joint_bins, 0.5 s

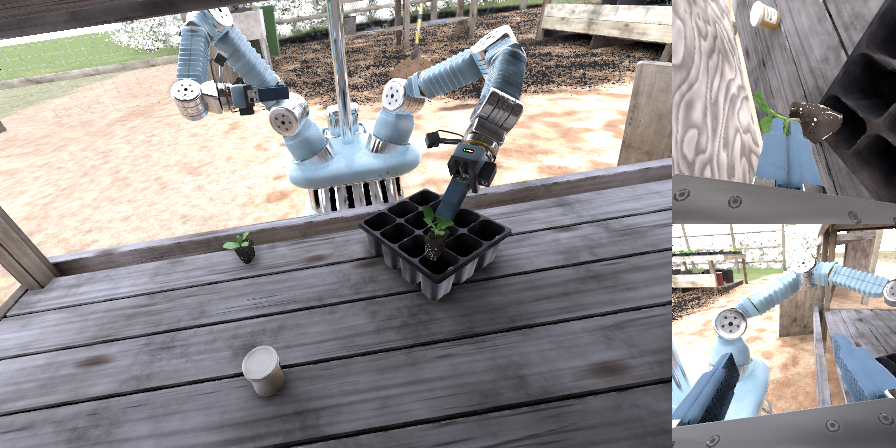R joints -65 -8 -86 120 47 98 47, 324 -191 743, -15 99 -8, 98 16 15, 94. L joints 27 52 51 79 -31 28 59, 729 92 579, 54 -60 -58, -44 39 -81, 5. Torso joints 170. Camera 1190 -121 931, -81 2 -59, 11 99 -12

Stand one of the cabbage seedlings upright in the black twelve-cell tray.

128 128 128 128 128 128 128 255 136 145 124 132 126 115 113 15 128
